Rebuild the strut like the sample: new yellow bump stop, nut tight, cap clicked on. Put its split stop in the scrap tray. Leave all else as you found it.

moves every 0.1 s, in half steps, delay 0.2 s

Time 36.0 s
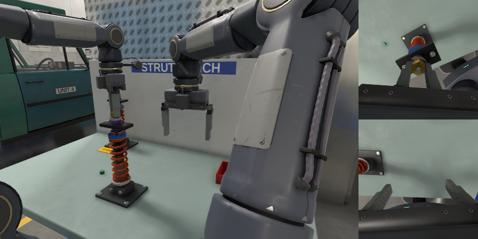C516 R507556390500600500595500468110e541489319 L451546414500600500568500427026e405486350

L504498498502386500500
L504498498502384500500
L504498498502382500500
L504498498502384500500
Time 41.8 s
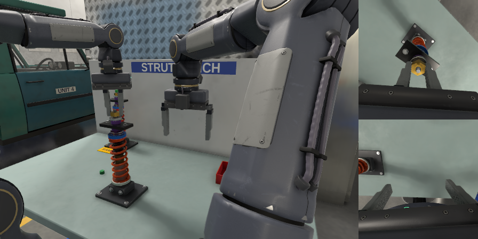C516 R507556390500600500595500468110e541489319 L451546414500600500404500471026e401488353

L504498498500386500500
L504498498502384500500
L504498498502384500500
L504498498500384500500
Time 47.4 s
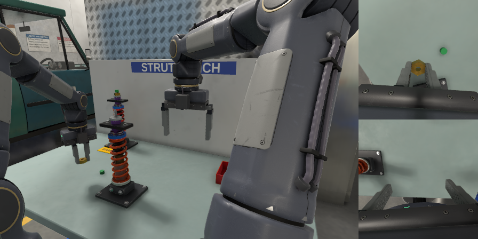C516 R507556390500600500595500468110e541489319 L410602433500600500579500561026e401499370

L502542498500512500500
L500528498
L500520498500502500512
L500510498
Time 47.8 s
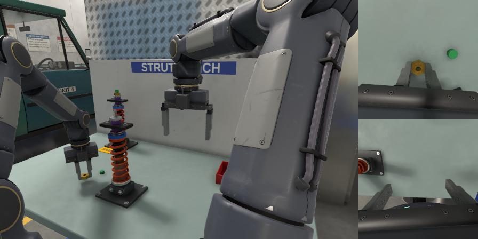C516 R507556390500600500595500468110e541489319 L410614433500600500587500550026e401503375

hold
hold
hold
hold
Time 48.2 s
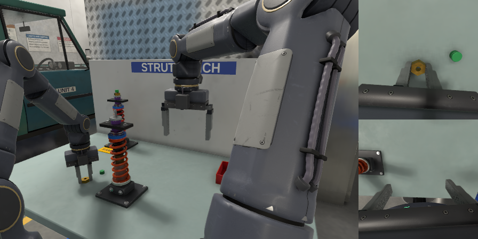C516 R507556390500600500595500468110e541489319 L410617433501600500587500549038e401505376

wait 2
L500486498
L500472498502500502540
L492462498506510502540
L480460496512520502540
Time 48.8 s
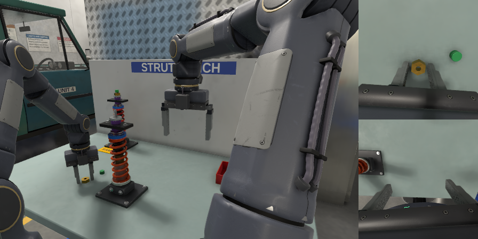C516 R507556390500600500595500468110e541489319 L409616433500600500587500549038e401503375

L472466496516528502540
L470474496518532502540
L472480494518534502531
L478480494518534502500
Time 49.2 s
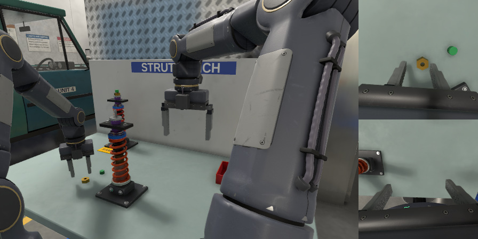C516 R507556390500600500595500468110e541489319 L405608433499600509594497534062e397498367

L480478492520534500500
L484480492520534498500
L490480490518534498500
L494480490518534496500
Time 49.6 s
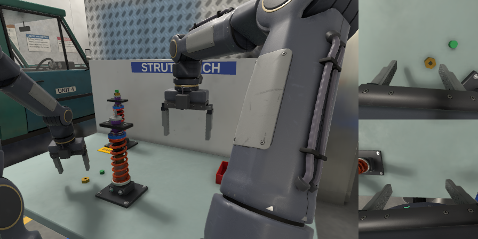C516 R507556390500600500595500468110e541489319 L400604432503597523599495509086e391494359

L500480488518534496500
L502482486518534494500
L508482486518534494500
L512482486518534492500
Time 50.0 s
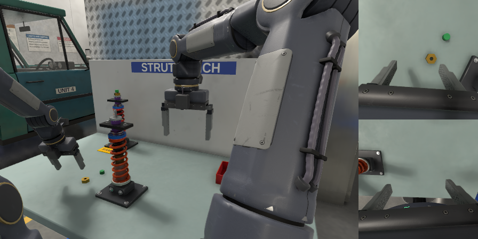C516 R507556390500600500595500468110e541489319 L399600430513593534598493483086e386493351

L518480484518534492500
L520482480518534490500
L524484480518536490500
L528484480516536488500
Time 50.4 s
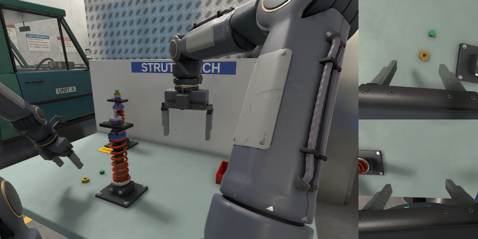C516 R507556390500600500595500468110e541489319 L401597427525588540592491462086e381493346

L534484480516534488500e464516480
L536484476516534488500
L538486474516534486500
L538484476514534486500
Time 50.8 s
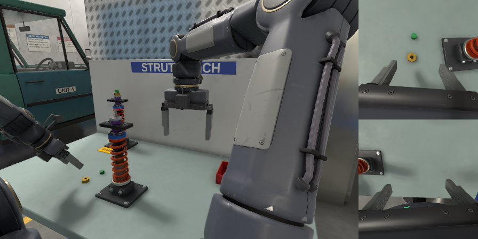C516 R507556390500600500595500468110e541489319 L408594423545579542576490436086e373496340

L540484476514534486500
L540484474514534486500
L540486472514534486500
L542486472514534486500
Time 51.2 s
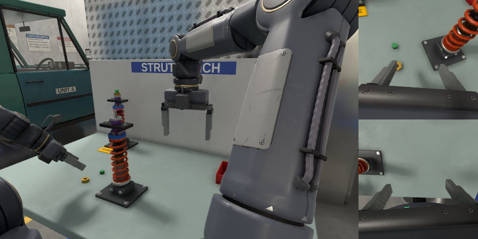C516 R507556390500600500595500468110e541489319 L416591418562570536557491418086e366500338

L546484474514534486500
L552482479514532486500
L564480483512530488500
L576480489510524490500
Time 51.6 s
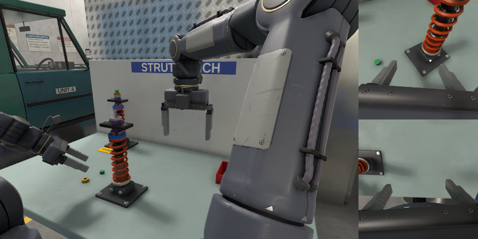C516 R507556390500600500595500468110e541489319 L424588413575561527537495407086e362505338

L582482499506514494500
L580486509
L570488511
L556492511500500500500
